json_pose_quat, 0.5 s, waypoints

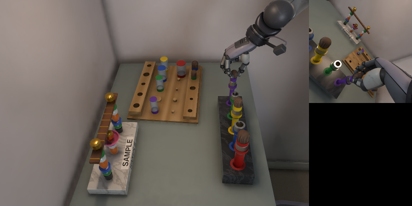R 409 -192 171, -4 0 -100, 100 6 -4, 8, tips 14 29 103, 23 47 105, 4 52 104, -8 36 47. Base. Camera 475 486 687, 21 -70 -68, -98 -19 -10
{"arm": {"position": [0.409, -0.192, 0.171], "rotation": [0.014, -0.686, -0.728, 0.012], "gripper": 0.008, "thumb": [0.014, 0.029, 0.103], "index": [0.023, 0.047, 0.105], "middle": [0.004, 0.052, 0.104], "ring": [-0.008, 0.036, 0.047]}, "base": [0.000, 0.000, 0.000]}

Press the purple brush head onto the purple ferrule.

{"arm": {"position": [0.409, -0.199, 0.158], "rotation": [0.073, -0.682, -0.727, -0.028], "gripper": 0.001, "thumb": [0.016, 0.056, 0.091], "index": [0.018, 0.034, 0.099], "middle": [0.004, 0.036, 0.097], "ring": [-0.008, 0.035, 0.047]}}
